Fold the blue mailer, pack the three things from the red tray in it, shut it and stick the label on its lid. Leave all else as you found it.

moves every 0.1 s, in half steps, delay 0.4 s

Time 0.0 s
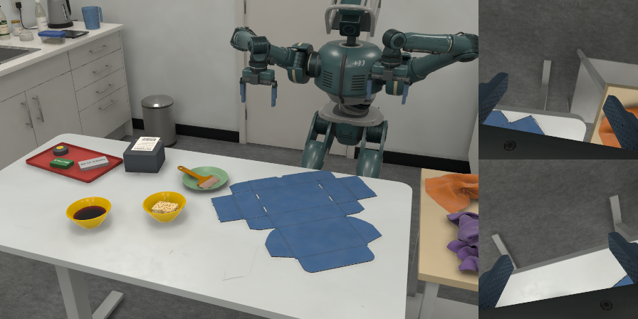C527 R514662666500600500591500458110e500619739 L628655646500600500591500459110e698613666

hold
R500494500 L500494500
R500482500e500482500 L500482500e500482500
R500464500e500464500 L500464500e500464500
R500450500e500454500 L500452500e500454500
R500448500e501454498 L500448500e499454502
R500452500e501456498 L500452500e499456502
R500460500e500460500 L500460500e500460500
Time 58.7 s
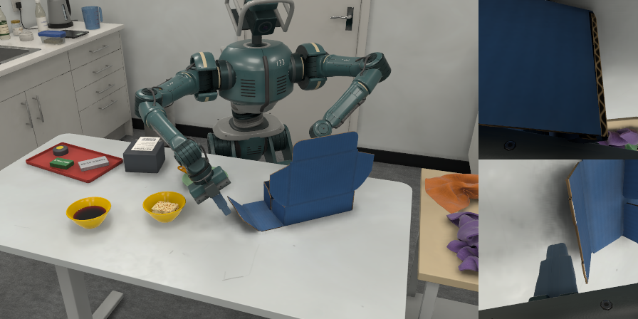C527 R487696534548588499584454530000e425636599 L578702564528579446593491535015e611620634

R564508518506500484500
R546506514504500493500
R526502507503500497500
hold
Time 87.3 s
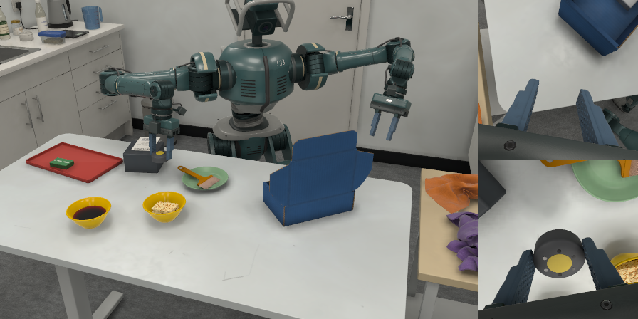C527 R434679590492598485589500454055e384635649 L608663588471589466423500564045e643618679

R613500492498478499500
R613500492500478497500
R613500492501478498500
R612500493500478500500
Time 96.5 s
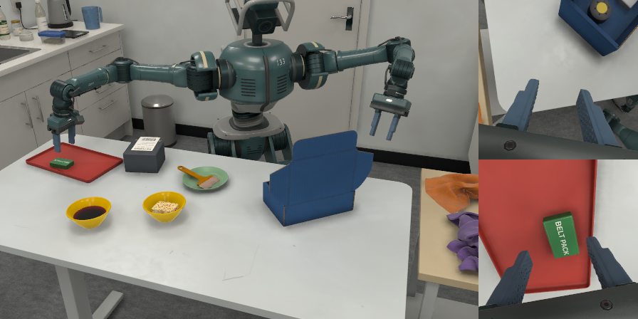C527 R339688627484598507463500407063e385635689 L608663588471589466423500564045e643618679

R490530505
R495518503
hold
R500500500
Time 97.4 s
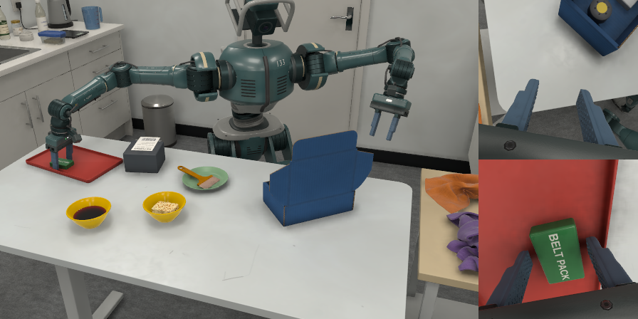C527 R335703628484598507464500407063e384638687 L608663588471589466423500564045e643618679

R500500500500500500493
hold
R500500500500500500493
hold
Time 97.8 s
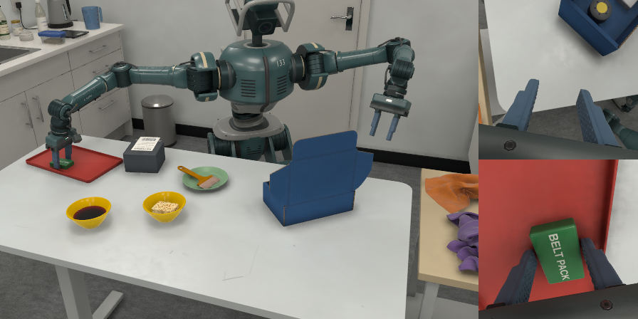C527 R335703628484598507464500407049e384638687 L608663588471589466423500564045e643618679

hold
R501492498
R504456498
R508414497e502486510
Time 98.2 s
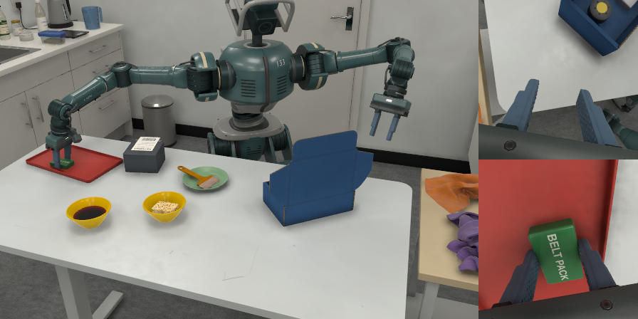C527 R335703628484598507464500407045e384638687 L608663588471589466423500564045e643618679

R518394494500498500500e502484507 Le500500500
R528400489500494500500e502482504
R557430480500484500500e504484511
R584464470500474500500e504496514
R601486463500468500500e504502514
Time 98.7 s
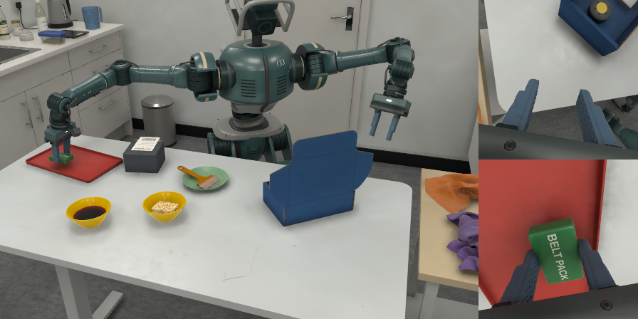C527 R335694628484598506464500407044e384636688 L608663588471589466423500564045e643618679

R605498461501466498500e500506503
R605502461501466498500
R605504461500466497500
R606502459498466499500
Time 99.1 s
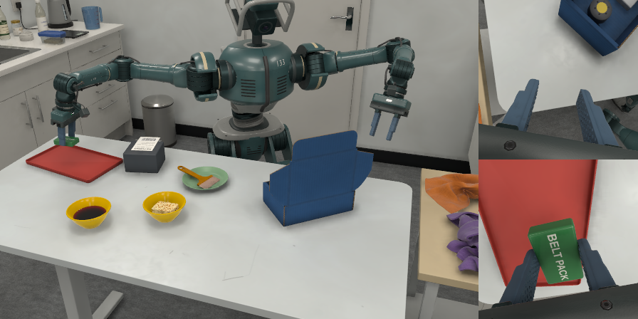C527 R347679624483598504474500403044e385634690 L608663588471589466423500564045e643618679

R605502458500466500500e492502469
R603502457501466498500e490504457
R603500457500466497500e490506447
R603500457498466499500e491506440
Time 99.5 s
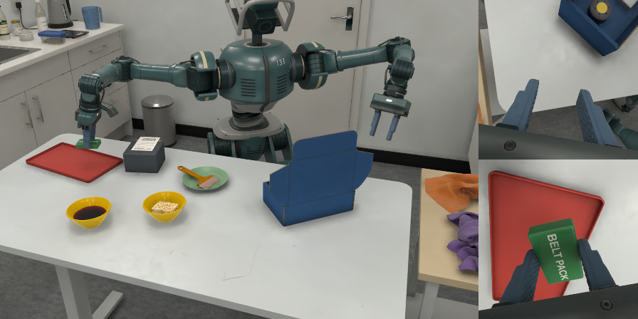C527 R369678616482598500499500400044e385634689 L608663588471589466423500564045e643618679

R603502457500466500500
R602502456500466500500
R602500456501466498500
R602500456500466497500
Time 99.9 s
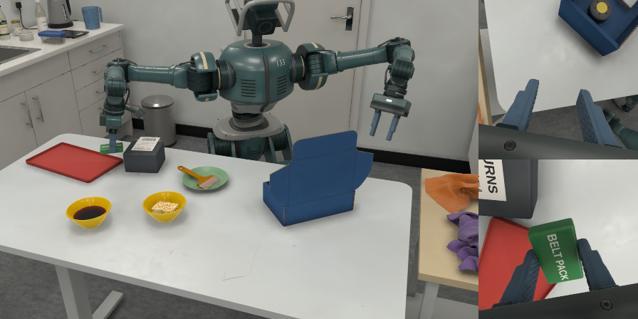C527 R391678607483598496524500403044e383635681 L608663588471589466423500564045e643618679

R603500457498466499500
R602500458500468500500
R602500458500466500500
R603502460498466499500
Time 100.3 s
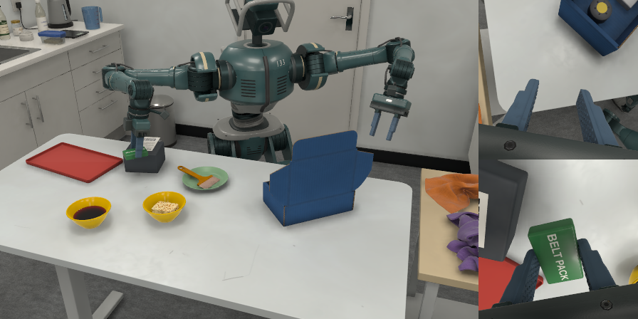C527 R412679597484598492547501412044e382635665 L608663588471589466423500564045e643618679

R606502462498466499500
R605500467500466500500e549502403
R607500468500464500500e556498408
R607500468498464499500e560500415
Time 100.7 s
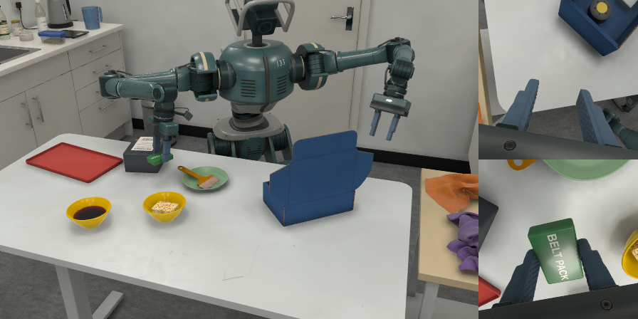C527 R434679588487598488567501426044e386636644 L608663588471589466423500564045e643618679

R607500468500464497500e569502420
R607498468501466498500e574500424
R607500468500466500500
R607502468498466499500
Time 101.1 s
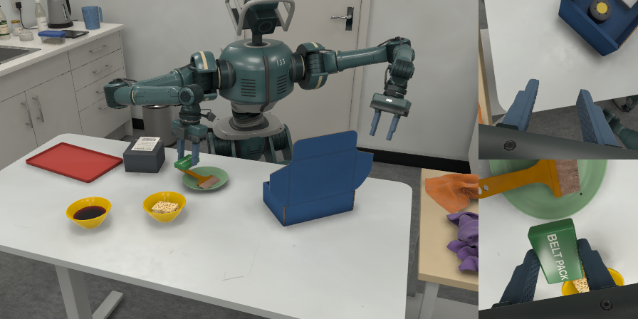C527 R457679580490598485584501446044e397636623 L608663588471589466423500564045e643618679

R607500468498466499500
R607500468500464500500
R607500465500464500500
R604500463498466499500
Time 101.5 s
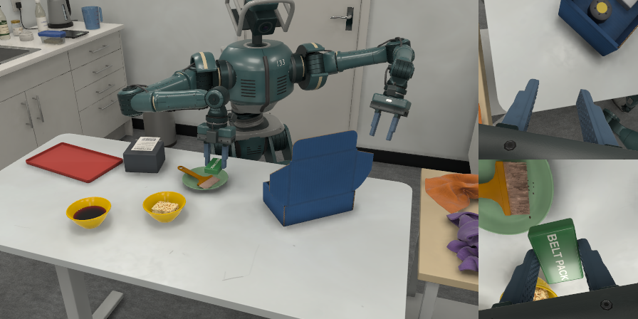C527 R480679574494599484595500469044e413637606 L608663588471589466423500564045e643618679

R604500463498466499500
R604500463498466499500
R605500461498466499500
R603498460498466499500
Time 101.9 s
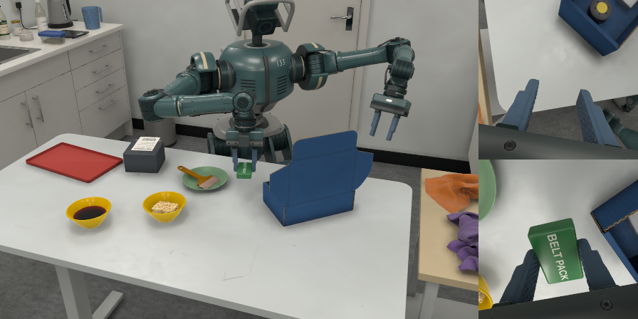C527 R502679566499599483600501495044e432637596 L608663588471589466423500564045e643618679

R596498462498468499500
R561498476498480499500
hold
hold
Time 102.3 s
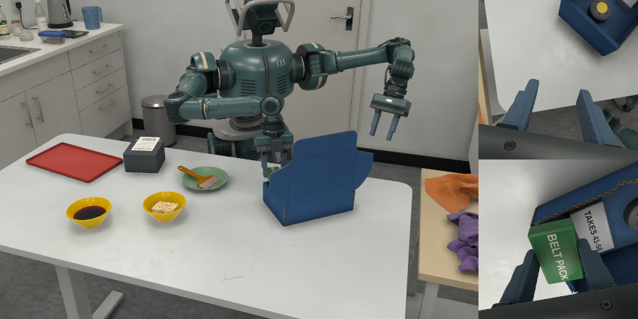C527 R525680559503599484598500520044e453636591 L608663588471589466423500564045e643618679

hold
R500500500
hold
hold
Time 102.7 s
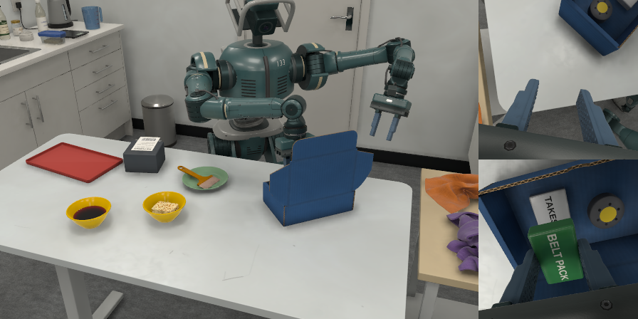C527 R538680554506599484594500534044e466635591 L608663588471589466423500564045e643618679

R499500502
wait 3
R501536498
R500572497
R498582496500498500500
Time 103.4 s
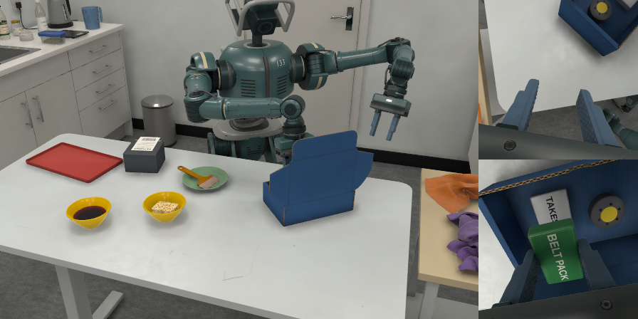C527 R538680554506598484594500534044e466636591 L608663588471589466423500564045e643618679

R500566494
R501552498
R501540498500500500510
R500522500500500500509
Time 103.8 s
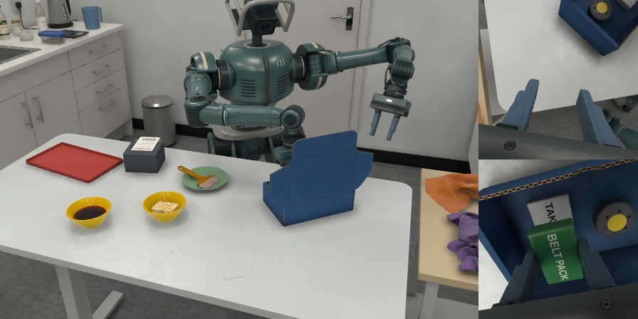C527 R538689553506599484594500534044e466639591 L608663588471589466423500564045e643618679

hold
hold
R500494500
R499464502
